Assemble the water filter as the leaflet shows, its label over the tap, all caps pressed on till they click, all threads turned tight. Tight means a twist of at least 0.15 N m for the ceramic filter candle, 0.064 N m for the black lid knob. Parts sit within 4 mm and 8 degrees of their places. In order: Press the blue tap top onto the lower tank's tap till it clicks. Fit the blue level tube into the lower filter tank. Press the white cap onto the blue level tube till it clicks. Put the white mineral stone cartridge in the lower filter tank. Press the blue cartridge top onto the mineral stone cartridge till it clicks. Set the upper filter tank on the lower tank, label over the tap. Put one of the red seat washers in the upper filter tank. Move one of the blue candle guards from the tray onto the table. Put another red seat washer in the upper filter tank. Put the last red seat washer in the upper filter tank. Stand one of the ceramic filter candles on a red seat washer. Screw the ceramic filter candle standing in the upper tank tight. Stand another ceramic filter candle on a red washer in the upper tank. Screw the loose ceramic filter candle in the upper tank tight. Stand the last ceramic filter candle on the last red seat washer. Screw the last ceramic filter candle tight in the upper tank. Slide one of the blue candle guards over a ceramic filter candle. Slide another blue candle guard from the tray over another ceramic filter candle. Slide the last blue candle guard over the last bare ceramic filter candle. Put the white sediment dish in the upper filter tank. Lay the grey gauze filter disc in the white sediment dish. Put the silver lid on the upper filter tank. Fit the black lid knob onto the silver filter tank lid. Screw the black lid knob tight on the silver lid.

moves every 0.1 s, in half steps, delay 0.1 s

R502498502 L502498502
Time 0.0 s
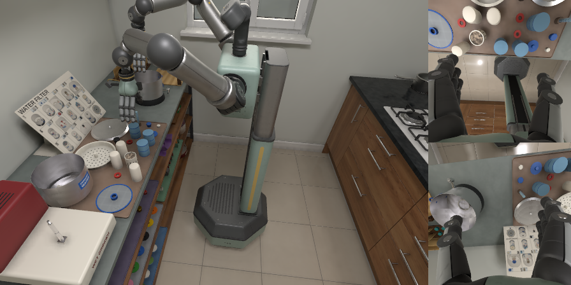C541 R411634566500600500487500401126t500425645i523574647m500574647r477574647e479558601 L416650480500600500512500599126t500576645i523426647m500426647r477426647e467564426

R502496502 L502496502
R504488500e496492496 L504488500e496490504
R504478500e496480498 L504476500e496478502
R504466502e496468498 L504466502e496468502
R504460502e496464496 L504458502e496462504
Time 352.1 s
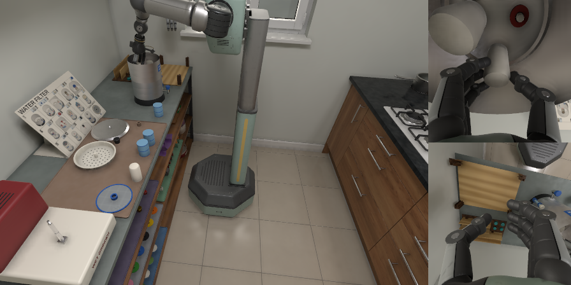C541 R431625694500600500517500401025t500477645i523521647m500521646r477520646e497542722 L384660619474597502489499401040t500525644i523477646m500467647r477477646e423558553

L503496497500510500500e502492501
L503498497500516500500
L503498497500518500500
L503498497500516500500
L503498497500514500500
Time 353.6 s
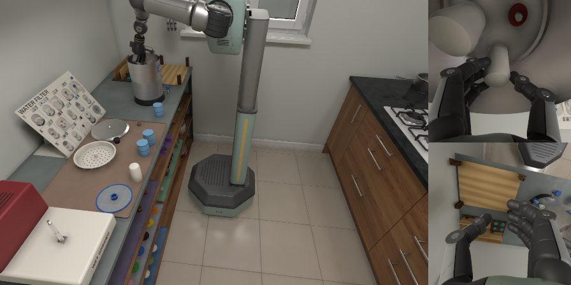C541 R431625694500600500517500401025t500477645i523521647m500521646r477520646e497542722 L384660619474596505481500402040t500524644i523477645m500467647r477477646e423556552

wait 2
Lt500484495i500507499m500514498r500508498
Lt500495499i500502500m500505500r500503500
Lt500501500i500499500m500499500r500499500
hold
Li500499499r500500499
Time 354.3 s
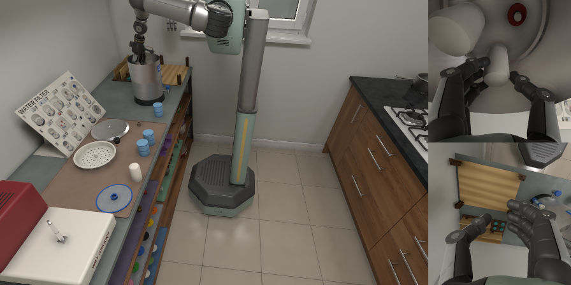C541 R431625694500600500517500401025t500477645i523521647m500521646r477520646e497542722 L384660619474596505481500402043t500525644i523476646m500465647r477475647e423556551

L504496495t500501500m500500499r500500499
Lt500503500i500498500m500499500r500498500
Lt500507500i500494500m500497499r500494499
Lt500507501i500492501m500497500r500493500
Lt500506501i500492501r500493500
L502484499i500497500m500499500r500497500
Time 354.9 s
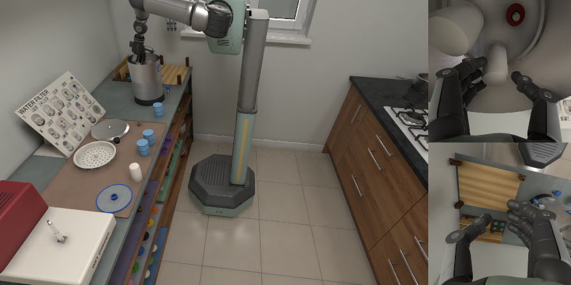C541 R431625694500600500517500401025t500477645i523521647m500521646r477520646e497542722 L385660618474596504482499402052t500530644i523470646m500461647r477469646e423556551

L501462498m500501500r500500501
L501428496i500501500m500503500r500501500
L504396495t500502500i500499500m500502500r500500501e513436491
L510410466500508500500t500506500i500496501m500498500r500496500
L518460418501522498500i500496500m500498500
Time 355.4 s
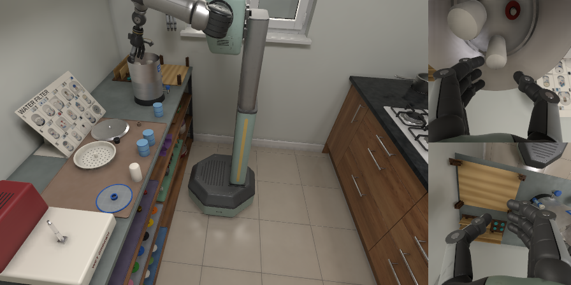C541 R431625694500600500517500401025t500477645i523521647m500521646r477520646e497542722 L384645618474596505481500402054t500533645i523467646m500462647r477467647e424547549

L522498384499532498500m500499500
L523512369499534498500t500502500m500501500e495486371
L521514373501534498500m500502500e506490375
L526516372499536498500m500503500e516496371
L527514376499536498500m500502500e525502376
